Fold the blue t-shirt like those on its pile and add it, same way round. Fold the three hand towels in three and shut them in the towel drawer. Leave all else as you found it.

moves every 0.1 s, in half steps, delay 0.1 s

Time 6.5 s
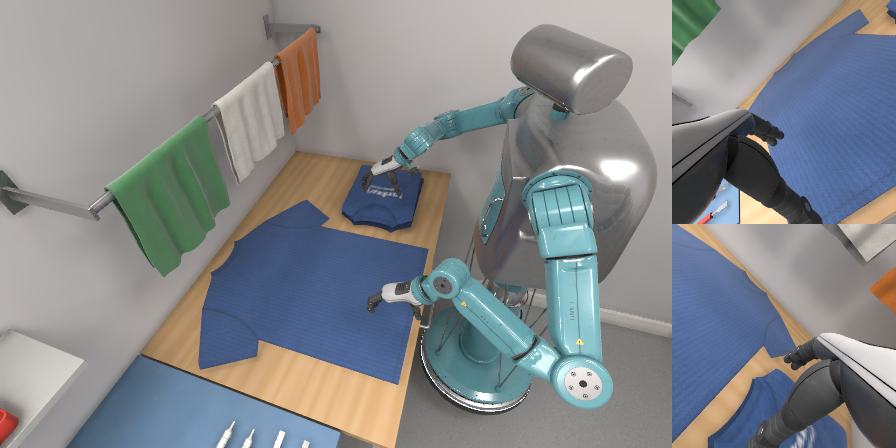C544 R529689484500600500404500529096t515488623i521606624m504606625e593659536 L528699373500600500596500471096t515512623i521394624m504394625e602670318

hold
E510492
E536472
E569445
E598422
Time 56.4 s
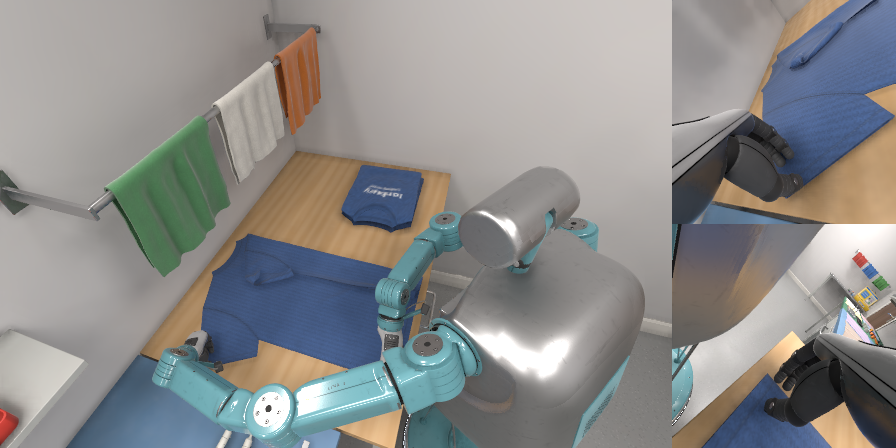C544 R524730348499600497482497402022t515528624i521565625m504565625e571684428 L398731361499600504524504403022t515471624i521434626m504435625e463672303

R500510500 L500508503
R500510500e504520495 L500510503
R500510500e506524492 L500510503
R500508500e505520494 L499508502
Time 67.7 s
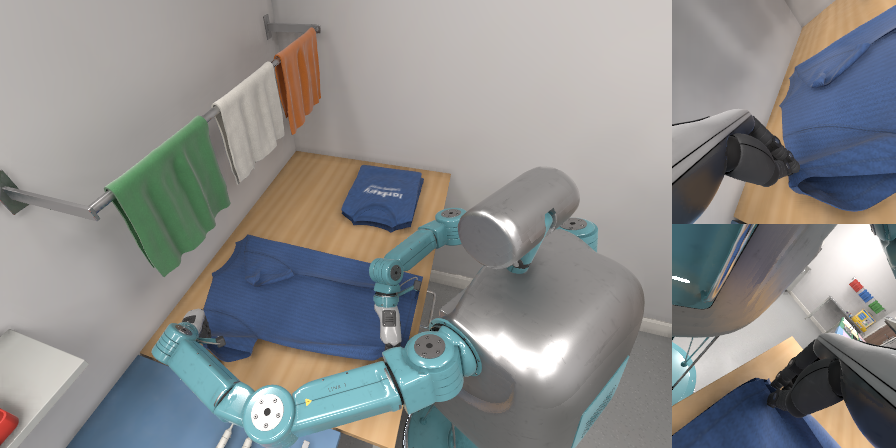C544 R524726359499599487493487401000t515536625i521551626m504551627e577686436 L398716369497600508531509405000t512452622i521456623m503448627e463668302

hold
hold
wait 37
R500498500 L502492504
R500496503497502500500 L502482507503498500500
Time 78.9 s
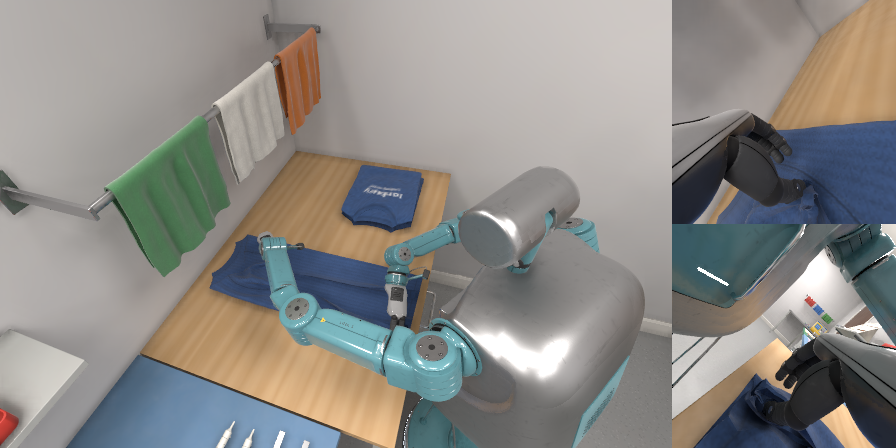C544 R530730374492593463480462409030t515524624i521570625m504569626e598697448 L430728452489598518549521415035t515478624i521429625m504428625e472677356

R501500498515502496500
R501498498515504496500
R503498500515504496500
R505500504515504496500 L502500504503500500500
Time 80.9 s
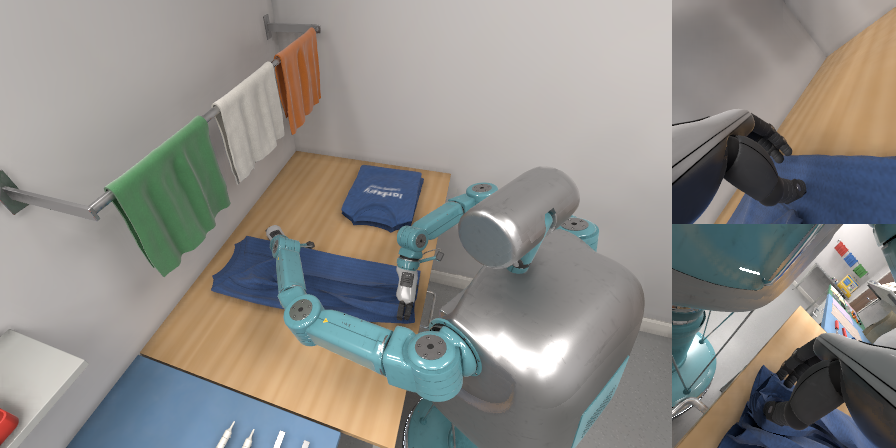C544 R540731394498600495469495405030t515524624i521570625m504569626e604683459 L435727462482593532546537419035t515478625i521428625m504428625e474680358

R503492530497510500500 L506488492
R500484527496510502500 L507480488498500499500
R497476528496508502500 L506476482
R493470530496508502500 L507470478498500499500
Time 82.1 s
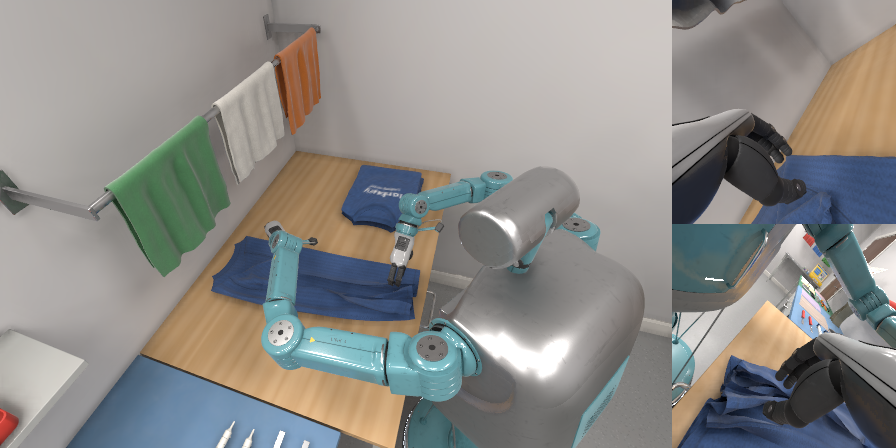C544 R535712412494599488452487413030t515525625i521570625m504569626e613675464 L440707446482594530547535419035t515478625i521428625m504428625e464673339

R490472517 L505472476e491480476
R494484511500502500500 L504486485
hold
hold
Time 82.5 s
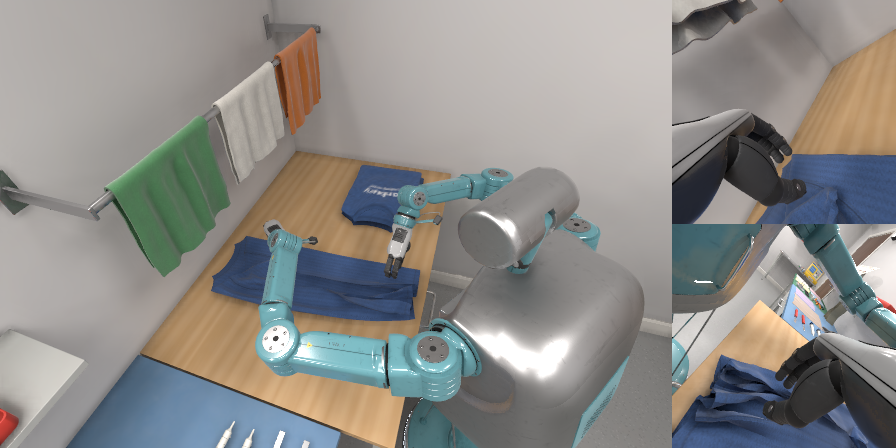C544 R533708415493599488450486414030t515525625i521570625m504569626e613673464 L440704443483594530547535419035t515478625i521428625m504428625e463670336

L500500500
B500499501
B501496507
B503489519
B504481532
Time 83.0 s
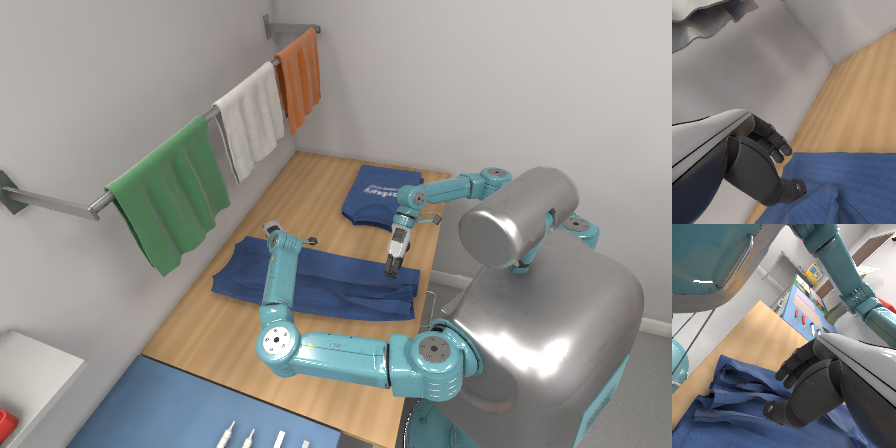C544 R533708414493599488453487413030t515525625i521570625m504569626e611673466 L439703440482594529549534420035t515478625i521428625m504428625e464670334

B506474544
B508469554
R500500500 B510464563
B511461569
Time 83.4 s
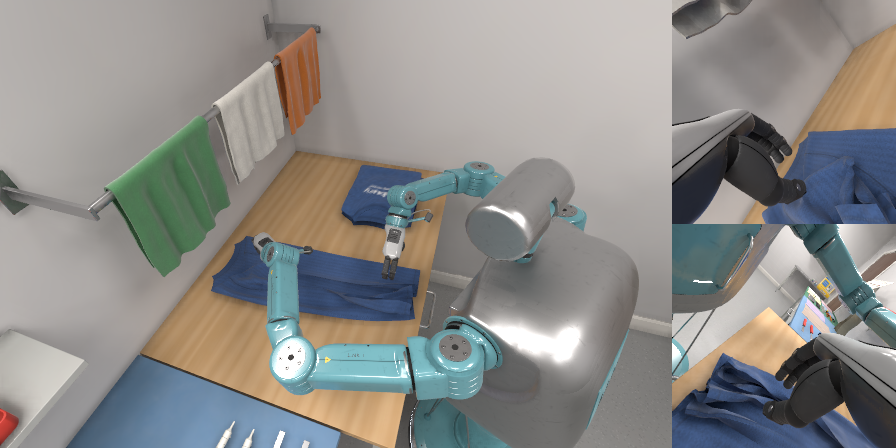C544 R529708413495599487467486406030t515525625i521570625m504569626e598673477 L432703424477594526561535429035t515478625i521428625m504428625e475670323

B511459572
B511458573
B511459571
B511462567
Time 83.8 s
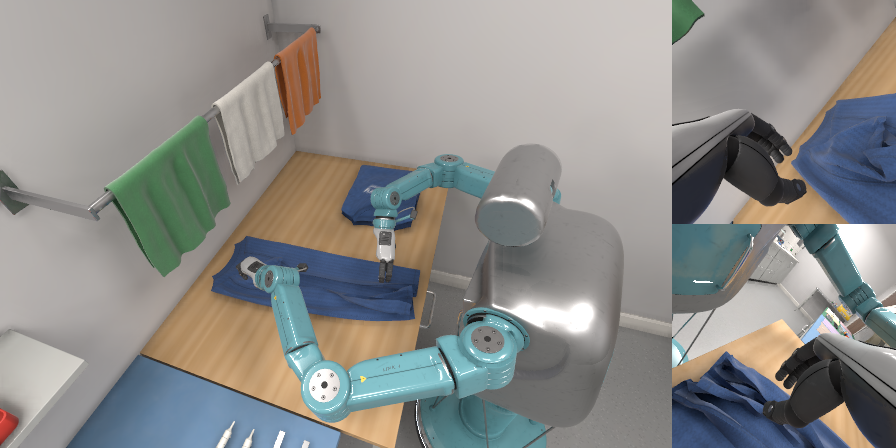C544 R525708411498599486489486402030t515525625i521570625m504569626e577673489 L428703400472594520576535445035t515478625i521428625m504428625e492670311

B510466560
B508471552
B506477541
B504483529
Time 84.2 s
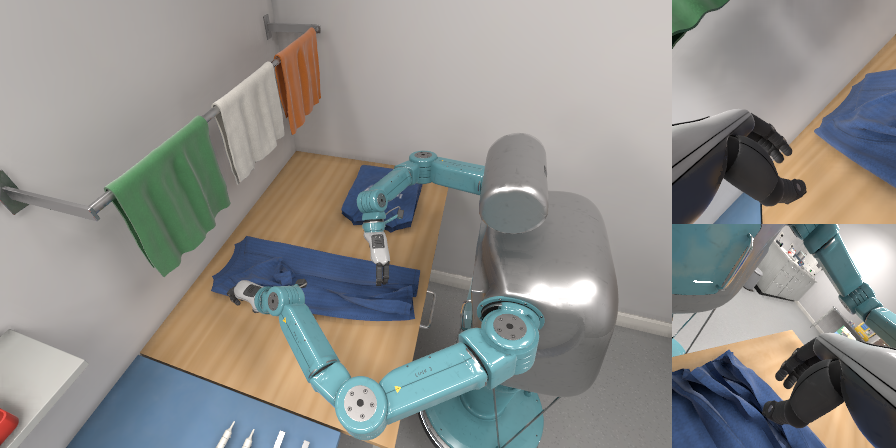C544 R521708409501599486506486401030t515525625i521570625m504569626e561673494 L428703382469594515584535458035t515478625i521428625m504428625e505670304

B502491516
hold
hold
hold
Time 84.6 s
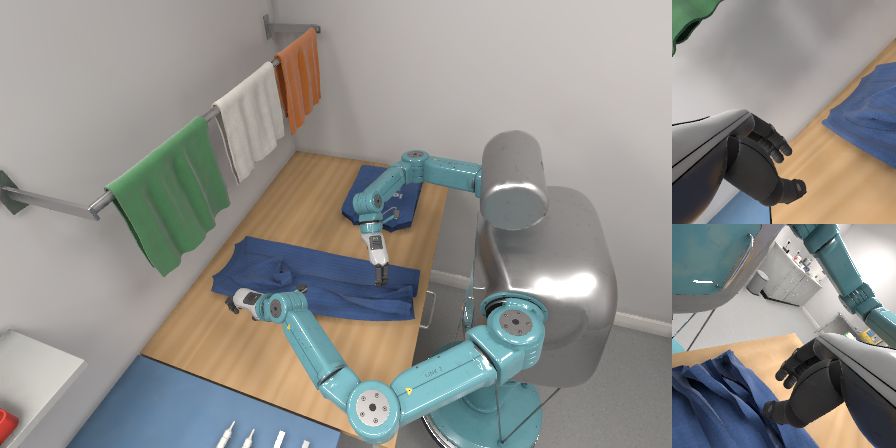C544 R521708408501599486508486401030t515525625i521570625m504569626e557673495 L428704379469594514585534460035t515478625i521428625m504428625e508670304

hold
hold
hold
R506500506500502500500 L516500503499504498500
R513502513500504500500 L533500506497510497500
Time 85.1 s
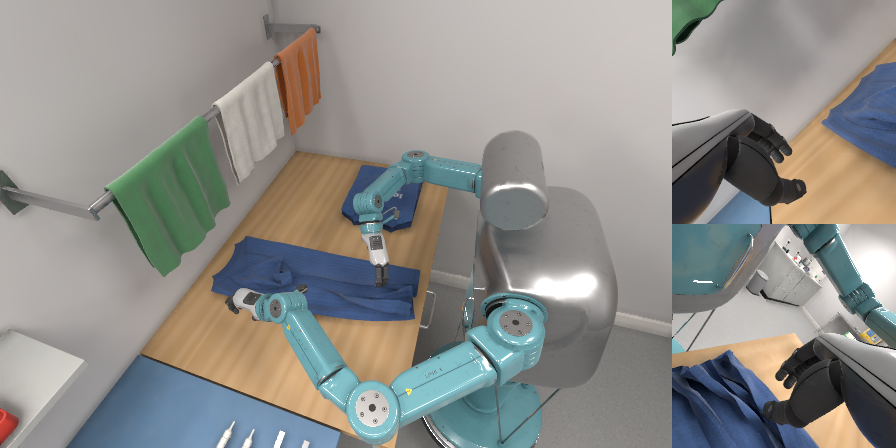C544 R521708408501599486508486401030t515525625i521570625m504569626e558673495 L428704379469594514585534460035t515478625i521428625m504428625e508670304

R518502515502506499500 L542500507497512497500
R516502518502506499500 L545500508496512495500
R517504520502506499500 L549502507496514495500
R519504521502506499500 L552500510496516495500
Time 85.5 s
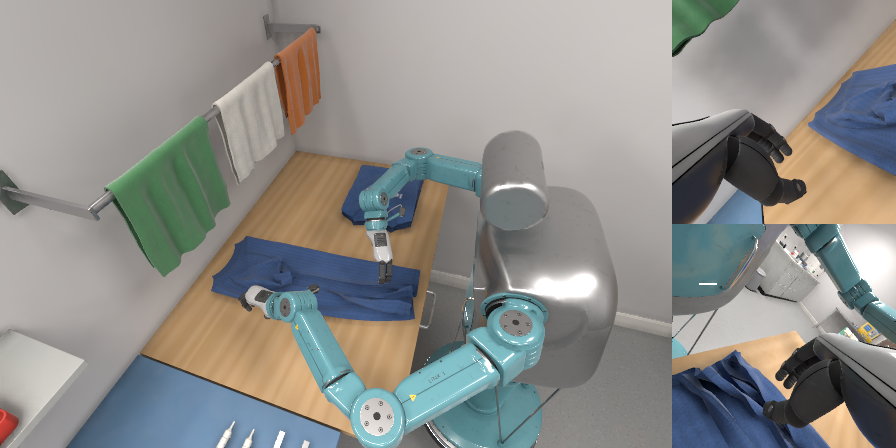C544 R524709412500599487504487401030t515525625i521570625m504569626e561673499 L438704380473595515582531452035t515478625i521428625m504428625e509670300

R521504520502508499500 L556500509494518496500
R522504522502508499500 L558500510494518494500
R522504522502508499500 L562502509496518493500
R522504522502508499500 L564502511496520493500e509488482
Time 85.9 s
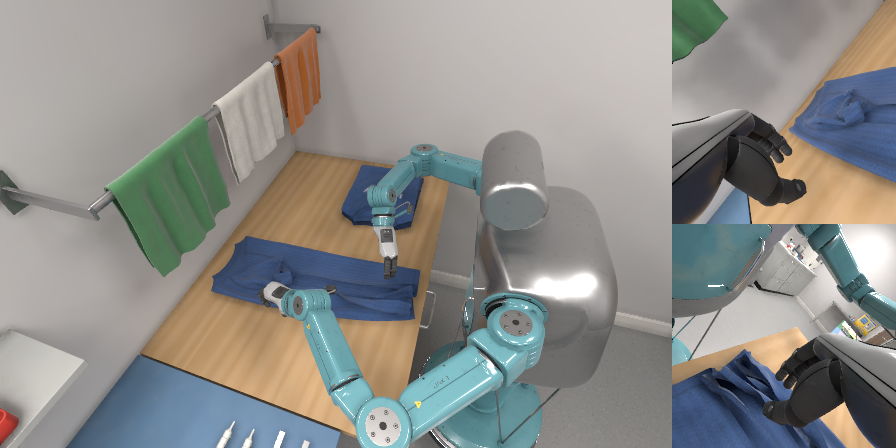C544 R530710417500599489497489401030t515525625i521570625m504569626e568673505 L452704383479597514575526439035t515478625i521428625m504428625e512669295

R522506522502510499500 L566504508493520492500
R522506522502510499500 L566502510493522492500
R521506520502510499500 L569504511493522492500
R521508518502510499500 L570504509494522494500
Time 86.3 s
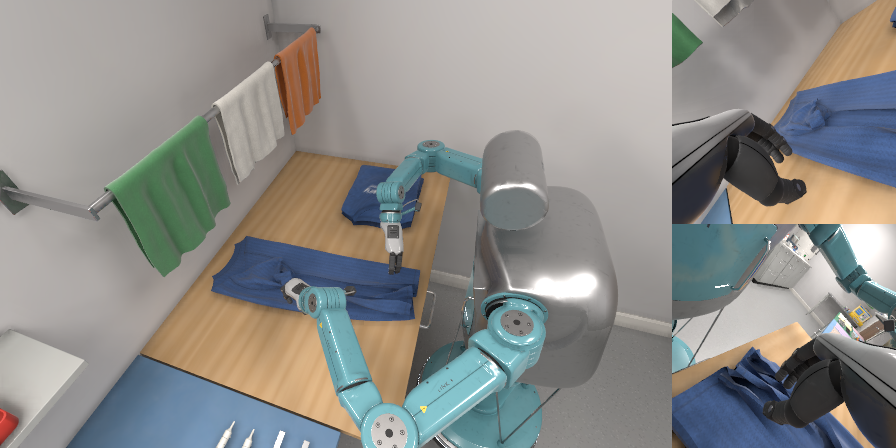C544 R534711422499600490490490401030t515525625i521570625m504569626e574672510 L467705385486598512565518427035t515478625i521428625m504428625e513667292

R520508515502510499500 L572504508493524492500
R521508512504510499500 L572504508493524492500
R518508511504512501500e521490514 L572504508493524492500
R518508509503510501500e519490513 L573506505493526492500
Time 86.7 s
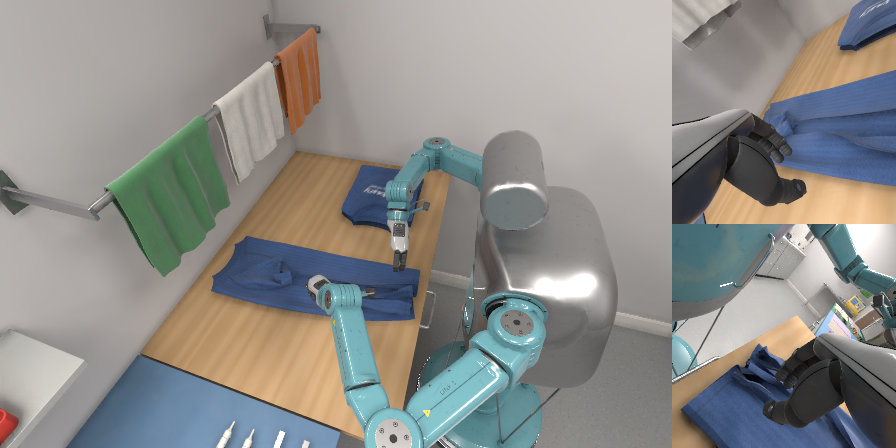C544 R539713425499600493482493402030t515525625i521570625m504569626e580671513 L483706386493599509552511415035t515478625i521428625m504428625e515666290

R515506506502508499500 L575506505492528494500e501492497
R512508504501506497500 L578510506491530497500e499492503
R513508502502506499500 L582512505491532497500e497494505
R515510501502506499500 L586514506489534497500
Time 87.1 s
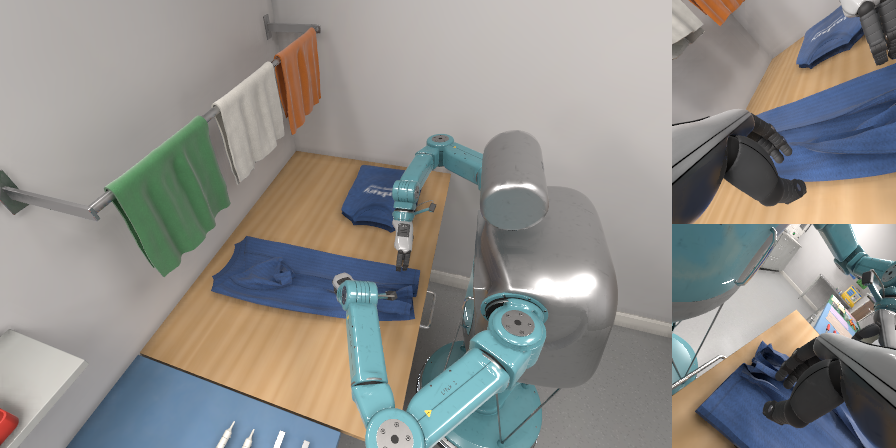C544 R542715426499600494477494403030t515525625i521570625m504569626e582671514 L500708387497600503532504405035t515478625i521428625m504428625e515665290

R513510502502506499500 L583516504489532497500
R511510503502504499500 L581518503491532499500
R511510503502504499500 L578520502491532499500
R511510501502504499500 L575522503491532497500
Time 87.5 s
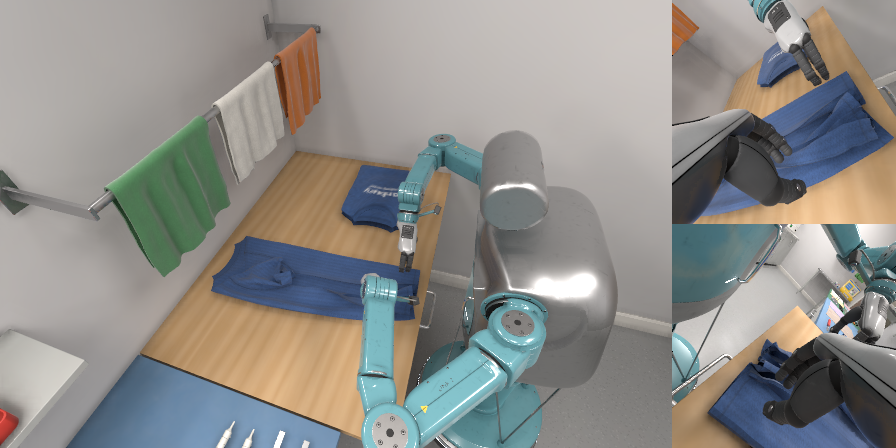C544 R544717427499600496473495404030t515525625i521570625m504569626e584671515 L518711387497600497508497400035t515478625i521428625m504428625e513666293

R509512501502506499500 L566522502491530497500
R506512500 L557522500491528499500
R506512500502504499500 L547520502491528499500
R506512500502506499500 L536520501491528499500
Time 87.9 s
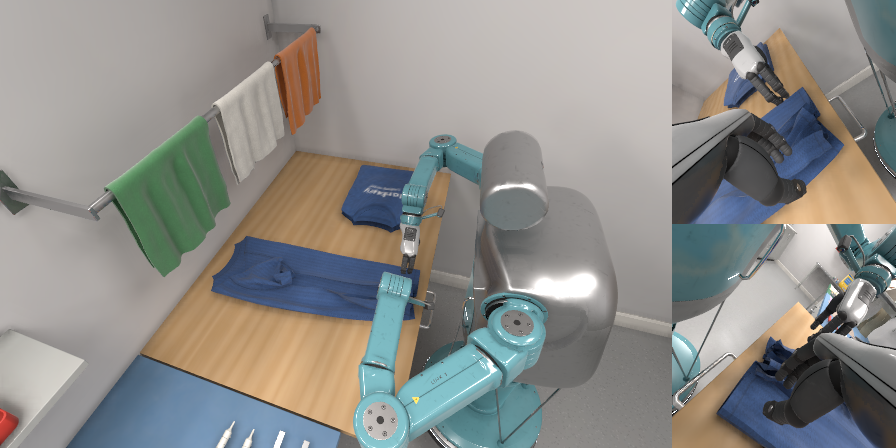C544 R546719427499600497470496405030t515525625i521570625m504569626e585672515 L530716387497600491489491401035t515478625i521428625m504428625e511668297

R504512499 L527520500493522498500
R502512499500502500500 L518518498496514499500e494500513
R502514499 L514518498497508499500
R502516499 L512516498
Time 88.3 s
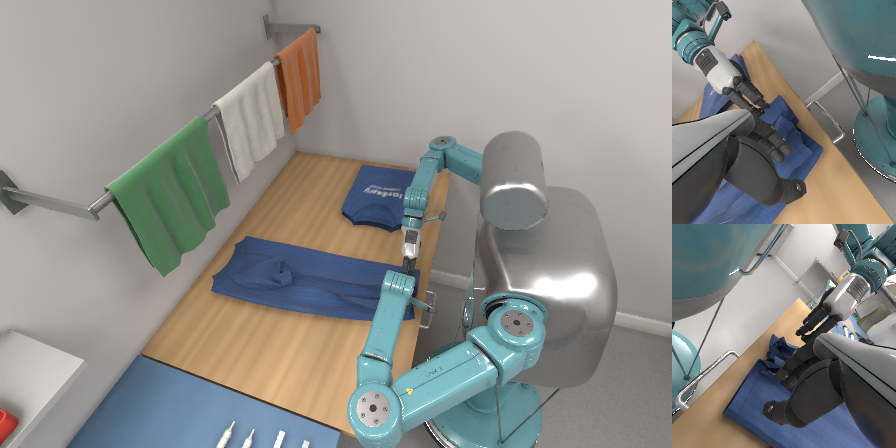C544 R547722427499600497467497406030t515525625i521570625m504569626e586674515 L535720387496599487474486404035t515478625i521428625m504428625e508669302

R502516499 L510516497
R502514499 L508516498
R500514500 L504516499
R500514500 L504514499
